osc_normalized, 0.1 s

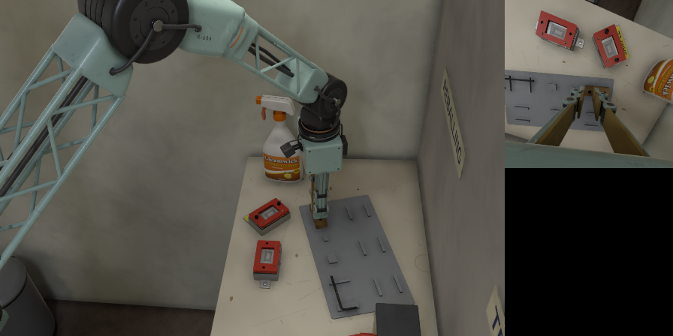R 617 652 72, -1 -1 -100, -25 97 -1, 21. Camera 691 -274 1059, -18 72 -67, 98 16 -9

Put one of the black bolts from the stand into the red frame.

[0.003, 0.003, -0.003, -0.004, 0.002, 0.021, 0.76]
